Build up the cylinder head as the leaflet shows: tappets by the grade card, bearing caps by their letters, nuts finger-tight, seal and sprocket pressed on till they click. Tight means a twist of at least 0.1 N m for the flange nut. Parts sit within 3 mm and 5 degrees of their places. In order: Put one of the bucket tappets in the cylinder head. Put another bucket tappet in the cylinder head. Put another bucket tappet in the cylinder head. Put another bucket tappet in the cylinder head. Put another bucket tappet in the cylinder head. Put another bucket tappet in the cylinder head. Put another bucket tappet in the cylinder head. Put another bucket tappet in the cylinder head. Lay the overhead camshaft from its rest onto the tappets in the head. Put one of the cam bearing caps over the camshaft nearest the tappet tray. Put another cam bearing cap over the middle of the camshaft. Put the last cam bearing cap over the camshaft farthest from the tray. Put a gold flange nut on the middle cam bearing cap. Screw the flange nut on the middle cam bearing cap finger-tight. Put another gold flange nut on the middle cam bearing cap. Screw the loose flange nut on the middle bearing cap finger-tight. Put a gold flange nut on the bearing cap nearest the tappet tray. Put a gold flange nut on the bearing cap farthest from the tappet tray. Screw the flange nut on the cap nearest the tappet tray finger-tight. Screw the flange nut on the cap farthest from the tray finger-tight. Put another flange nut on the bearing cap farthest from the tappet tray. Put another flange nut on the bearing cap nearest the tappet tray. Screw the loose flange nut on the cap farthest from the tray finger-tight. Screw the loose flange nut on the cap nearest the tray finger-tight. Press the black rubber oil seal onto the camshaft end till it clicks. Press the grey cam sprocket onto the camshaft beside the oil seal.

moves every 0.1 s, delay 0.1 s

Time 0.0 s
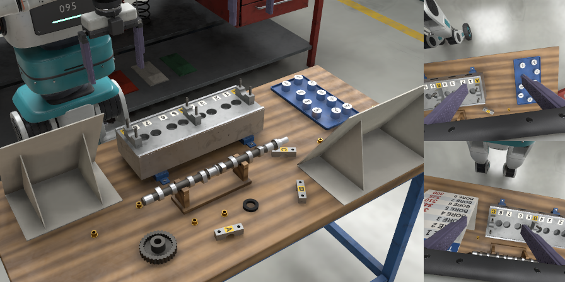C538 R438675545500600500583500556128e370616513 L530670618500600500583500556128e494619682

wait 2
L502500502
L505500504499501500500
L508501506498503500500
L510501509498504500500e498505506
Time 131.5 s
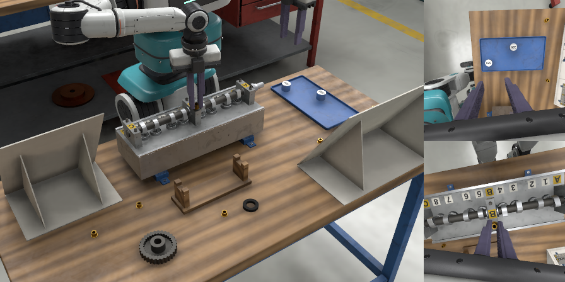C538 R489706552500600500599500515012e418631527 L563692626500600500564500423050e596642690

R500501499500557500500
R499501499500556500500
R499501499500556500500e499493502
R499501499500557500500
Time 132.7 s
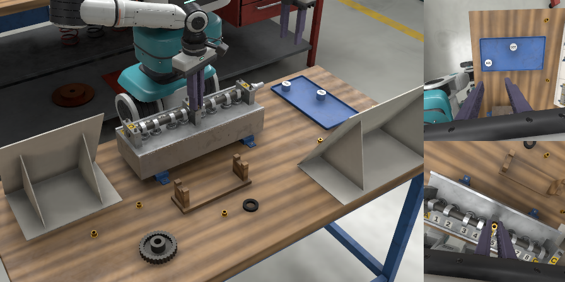C538 R489706552501600500428501431012e419623530 L563692625500600500564500423050e596642690

R499500500500556500500
R499500500500556500500e502489505
R499500500501556500500
R499500500501555500500
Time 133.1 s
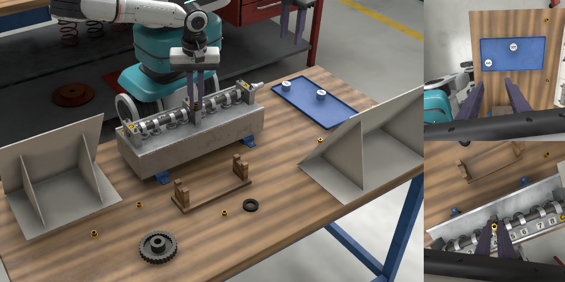C538 R489706552501600500400501508012e419618532 L563692625500600500564500423050e596642690

R499500500500549500500e502490505
R499500500500541501511
R499500500500524501500
R499500500500508500500
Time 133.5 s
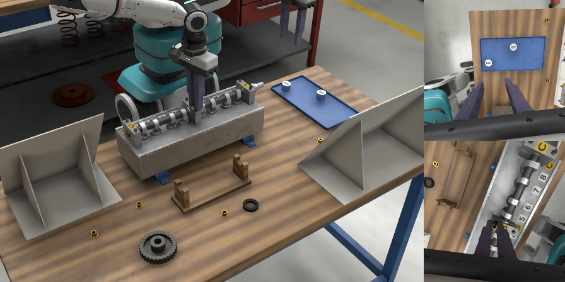C538 R489706552500600500431500573012e420615533 L563692625500600500564500423050e596642690

hold
hold
hold
R501499500500497500500
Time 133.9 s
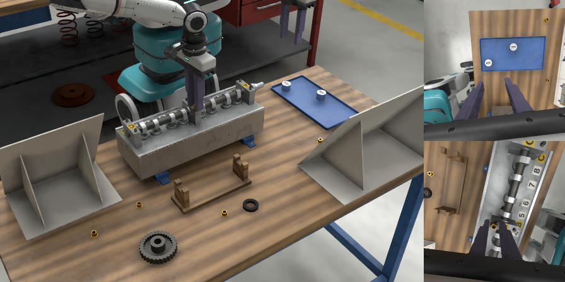C538 R488707552500600500437500578023e420615534 L562692625500600500564500423050e596642690

R500500500500483500500
R500500500500467500500
R500500500500455500500e499507497
R500500499500448500500
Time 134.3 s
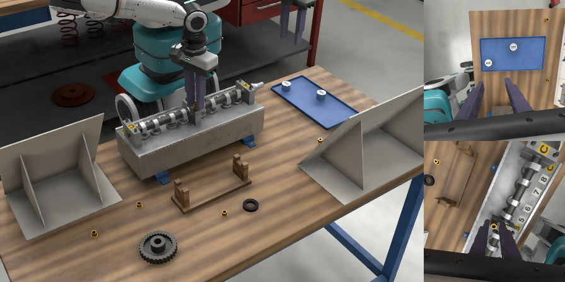C538 R489706552500600500419500559023e420616533 L563692625500600500564500423050e596642690

R500501500500445500500
R500500500500444500500
R500500500499444500500e500506497
R500500500499444500500
